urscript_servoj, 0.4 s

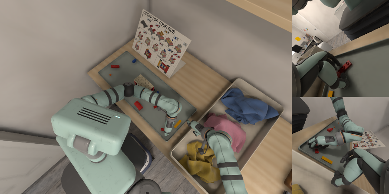R joints 83 86 -69 116 133 -57 -22, 476 -202 118, 1 3 -100, 24 97 3, 17, tips 13 19 91, 14 59 92, 5 36 62. L joints 77 15 -58 82 127 -100 -36, 393 -104 6, -3 -1 -100, 79 62 -3, 14, tips 14 -21 90, 14 -59 91, 5 -37 63. Torso joints 154. Base. Camera 227 -146 897, 24 31 -92, 72 -69 -4
servoj([1.4506, 1.5092, -1.2038, 2.0209, 2.3210, -0.9977, -0.3870]) # right
rq_move(203) # right
set_thumb([0.013, 0.019, 0.091]) # right
set_index([0.014, 0.059, 0.092]) # right
set_middle([0.005, 0.036, 0.062]) # right
servoj([1.3374, 0.2578, -1.0178, 1.4226, 2.2156, -1.7520, -0.6358]) # left
rq_move(209) # left
set_thumb([0.014, -0.021, 0.090]) # left
set_index([0.014, -0.059, 0.091]) # left
set_middle([0.005, -0.037, 0.063]) # left
set_torso([0.154])
set_base([0.000, 0.000, 0.0000])

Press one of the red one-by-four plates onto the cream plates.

rq_move(211) # right
set_thumb([0.014, 0.019, 0.090]) # right
set_index([0.014, 0.056, 0.091]) # right
set_middle([0.005, 0.036, 0.063]) # right
servoj([1.3267, 0.2535, -1.0206, 1.4161, 2.2022, -1.7473, -0.6470]) # left
set_thumb([0.014, -0.020, 0.090]) # left
set_middle([0.005, -0.037, 0.062]) # left
